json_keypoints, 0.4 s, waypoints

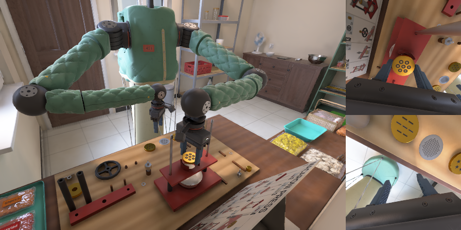R 428 -73 39, 0 1 -100, 81 -58 0, 68. L 803 -69 147, 0 0 -100, -92 -39 0, 55. Base. Camera 1212 -306 571, -81 33 -49, 36 93 3
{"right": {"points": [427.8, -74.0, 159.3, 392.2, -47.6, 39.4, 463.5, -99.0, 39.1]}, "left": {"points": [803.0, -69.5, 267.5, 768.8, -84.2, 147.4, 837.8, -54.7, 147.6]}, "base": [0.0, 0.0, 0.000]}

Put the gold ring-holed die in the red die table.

{"right": {"points": [427.7, -73.8, 159.2, 392.2, -47.7, 39.3, 463.5, -99.1, 39.2]}, "left": {"points": [801.6, -65.0, 263.9, 773.3, -80.7, 143.8, 833.1, -55.1, 144.0]}, "base": [-0.1, 0.5, 0.000]}
